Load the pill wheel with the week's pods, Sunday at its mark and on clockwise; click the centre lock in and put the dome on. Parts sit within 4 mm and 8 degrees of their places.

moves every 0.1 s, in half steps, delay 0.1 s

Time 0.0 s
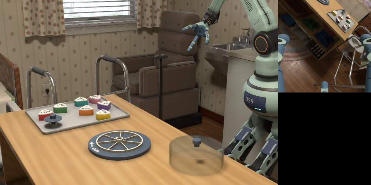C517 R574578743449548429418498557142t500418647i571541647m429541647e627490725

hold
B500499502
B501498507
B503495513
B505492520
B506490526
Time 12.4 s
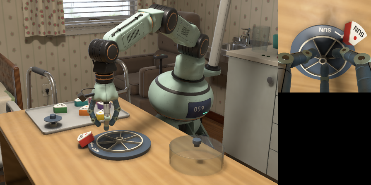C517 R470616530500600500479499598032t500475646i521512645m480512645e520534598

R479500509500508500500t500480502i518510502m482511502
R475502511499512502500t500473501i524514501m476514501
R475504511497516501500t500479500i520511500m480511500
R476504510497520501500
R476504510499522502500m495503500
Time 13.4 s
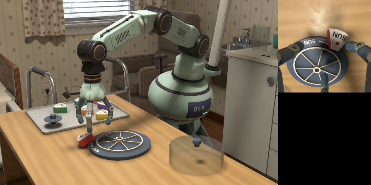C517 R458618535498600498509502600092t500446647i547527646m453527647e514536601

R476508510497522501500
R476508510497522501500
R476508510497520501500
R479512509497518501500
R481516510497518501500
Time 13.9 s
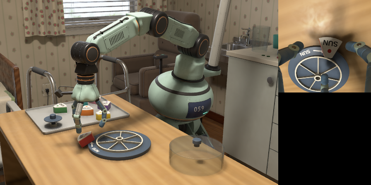C517 R452620537497600496529505596092t500446647i547527646m453527647e511538602

R484518507499514502500
R488516505499508502500
R495508502500504500500
R499502502
hold
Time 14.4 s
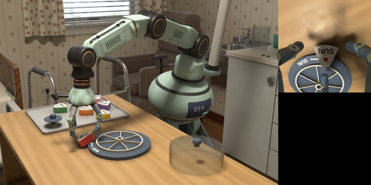C517 R448624539496600495539506592092t500446647i547527646m453527647e509540603

R500500500
R500502500
R500510500
R500518500
R500524500
R498524499
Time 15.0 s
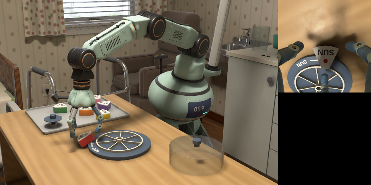C517 R448626539496600496539506592092t500446647i547527646m453527647e509542602

R494516499
R491508500
R487506499
R485506498
R487506499
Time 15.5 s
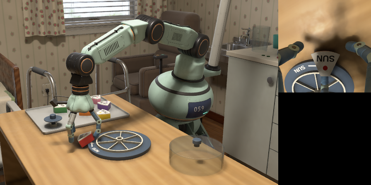C517 R446630539496600496539506592092t500446647i547527646m453527647e506547602

R488506500
R487504499
R487504499
R488506500
R489506499
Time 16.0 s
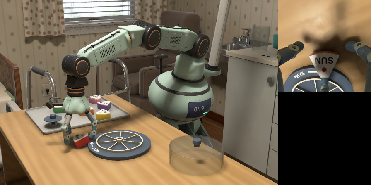C517 R443631539496600496539505592092t500446647i547527646m453527647e504551603

R491506500
R494504499
R500502500
R507500499501502498500
R510500499502500497500
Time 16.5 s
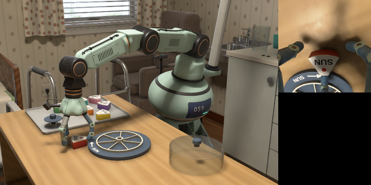C517 R441632539496600496539505592092t500446647i547527646m453527647e503555603

R509502500504500497500
R506502501
hold
hold
R500500500500498500500t500501500i499499500
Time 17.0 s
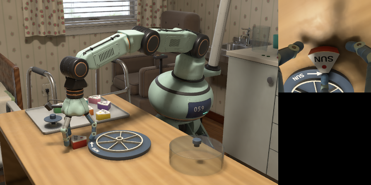C517 R443632539498600498540503592092t500446647i547527646m453527647e503555602

R501502498500494500500t500512500i489494500m510494500
R504502497501488498500
R504502497t500512500i489494500m510494500
Rt500512500i490494500m510494500
Rt500512500i490494500m511494500
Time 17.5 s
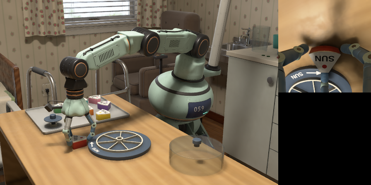C517 R443633538498600498534503594070t500458647i537521646m462522647e503557602

Rt500506500i493496500m504498500
Rt500502499i497499499m505496498
R500500500t500504498i494498498m509493497
R500492500
R500482500m509495497
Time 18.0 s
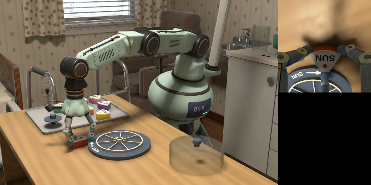C517 R443633538499600498534502594061t500463647i533518647m465520647e503557602

R500466500i494499499m508495498
R504454497500498500500
R520456493502494501500
R540468486502486501500
R552476481500478500500
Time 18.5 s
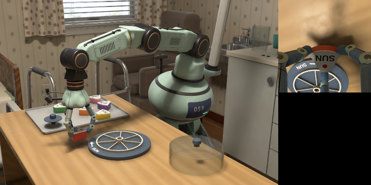C517 R445624538498600498533502595060t500463647i532518647m465520647e505551602

R556484481500472500500
R556488481501468498500
R556490481501466498500
R557496479500466500500i494500498
R557498479500468500500
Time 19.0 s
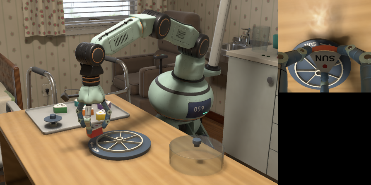C517 R462619532499600498503502600060t500463647i532518646m465520647e516537599

R543502485500476500500
R525506491500484500500
R512504495
hold
R500500500
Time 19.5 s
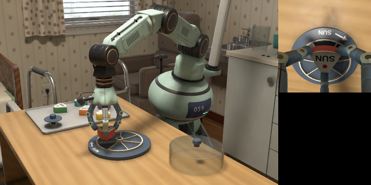C517 R470620529499600498486502599060t500463647i532519646m465520647e520534598

hold
R500502500
R500514500498498499500
R499524497499496497500
R499528497
R500528500
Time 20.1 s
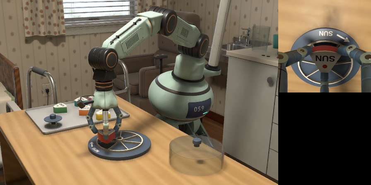C517 R470623529501600498485503599060t500463647i532519646m465520647e520536598

R500522500
R500516500
R500514500
R500512500
hold
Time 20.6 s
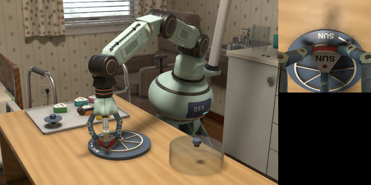C517 R470629529501600497485503599060t500463647i532519646m465520647e519539597

Ri495500500
hold
hold
Rt500502499i497500499m504497499
R500498500t500499500i500500499m500499500
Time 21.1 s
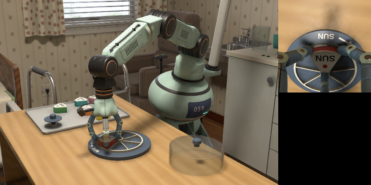C517 R470629529501600497485503599060t500463647i532519646m465520647e519539597

Rt500498500i502501499m498501500
R500498500t500496500i504502500m497502500
R500494500t500488500i510506501m492505500
R500484500t500484500i513507501m488507500
R500468500t500488500m492505500
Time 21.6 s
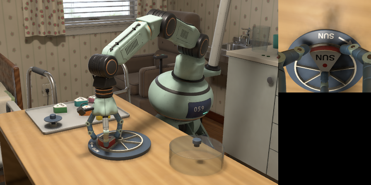C517 R470627529501600497485503599081t500452647i541524647m456525647e519538597

R498458503499500502500
R492466527494506506500
R484478553488514509500
R477486579479522513500m501500500
R473494597471528518500
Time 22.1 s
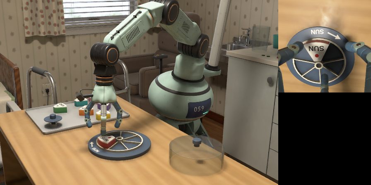C517 R467620536495599490492509599092t500446647i546527647m453527647e522526602

R471498610469534522500
R468500615470536520500
R467504617479538513500
R465506616487538507500
R464508613493538501500
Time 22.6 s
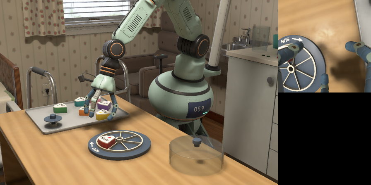C517 R458620566473592471521535592092t500446647i546527647m453527647e527503619

R465510611495538497500
R465512611498536492500
R464512610503536486500
R466514602510538478500
R468516594515536469500
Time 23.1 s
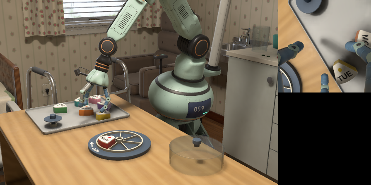C517 R448622596471594480553533578092t500446647i546527647m453527647e522499629

R468516581518534464500
R473516565519532462500
R483518543517526470500
R490516526512518479500
R496510511506508490500
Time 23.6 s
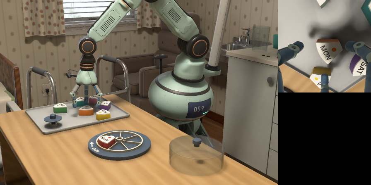C517 R442627614497600498579503561092t500446647i546527647m453527647e508506634

hold
hold
hold
R499516497500504500500t500512500i490494500m510494500
R499530497500508500500
R499524497500506500500t500512500i490494500m510494500
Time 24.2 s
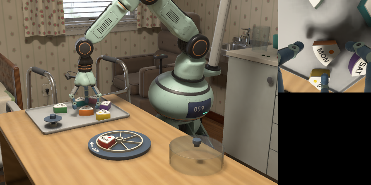C517 R441629615500600500581500558088t500448647i545526647m455526647e505509633

Rt500512500i489494500m510494500
Rt500512500i489494500m511494500
Ri496498500m507495500
Rt500502499i495496498m504498498
Rt500503498i491493497m507498497
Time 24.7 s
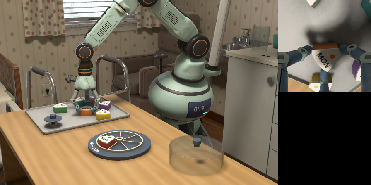C517 R441632615500600500583500556060t500464647i535521648m467518648e504511632

R500492500i489492497m506499498
R500480500i491494498m505500499
R500466500m505501499
R501456498500498500500
R506458485500486500500
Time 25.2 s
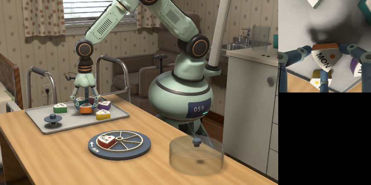C517 R441626614500600500583500556060t500463646i535520647m468518646e507507634

R512468470500470500500
R514476459500452500500
R515484456501436498500
R515490453501424498500
R516492451500418500500i492494498m505502499
